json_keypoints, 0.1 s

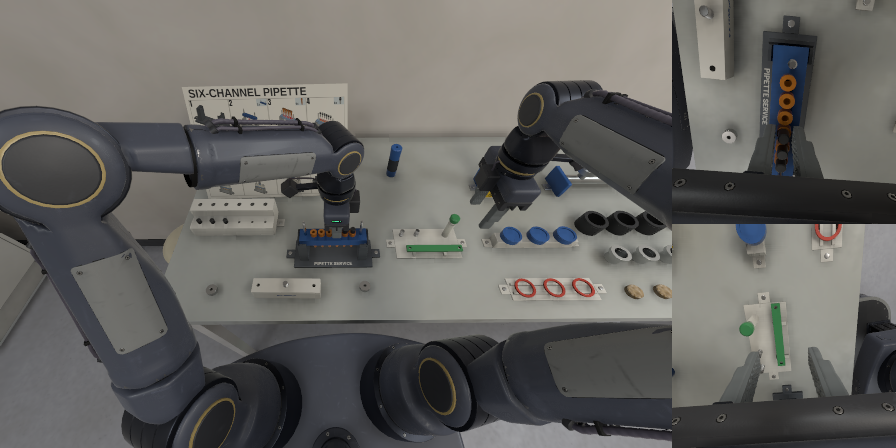R 341 -332 976, 1 0 -100, -100 9 -1, 50. L 377 -42 902, 0 0 -100, 100 -9 0, 17. Base. Head -6 55. Camera 43 -8 1406, 56 -6 -82, -10 -100 0
{"right": {"points": [340.4, -332.5, 1096.5, 375.8, -335.2, 976.7, 306.2, -329.0, 976.3]}, "left": {"points": [377.5, -41.8, 1021.6, 395.6, -43.8, 901.5, 358.5, -40.3, 901.7]}, "base": [0.0, 0.0, 0.000], "head": [-0.098, 0.966]}

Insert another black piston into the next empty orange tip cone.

{"right": {"points": [340.0, -332.4, 1096.7, 375.5, -335.2, 976.9, 305.9, -329.0, 976.5]}, "left": {"points": [377.6, -42.4, 1024.0, 399.6, -44.7, 903.9, 354.4, -40.5, 904.1]}, "base": [0.1, 0.0, 0.001], "head": [-0.097, 0.966]}
